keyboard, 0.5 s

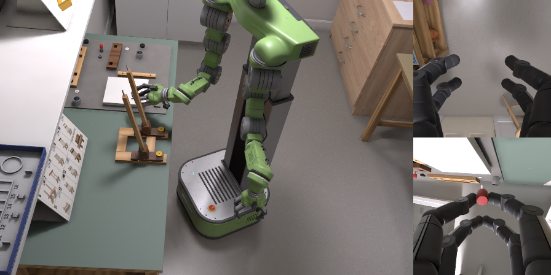R -176 1447 1474, -85 41 32, -28 16 -95, 10, tips 18 -12 147, 18 14 146, -18 6 146, -18 -5 146. L 319 1535 943, 0 100 0, 100 0 -3, 59, tips 19 38 146, 18 -38 146, -18 -38 146, -18 38 146. Base. Camera 1579, 7 76 65, 100 -10 0

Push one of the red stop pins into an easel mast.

R> d81 r14 s94 k6 q16 j15 x10
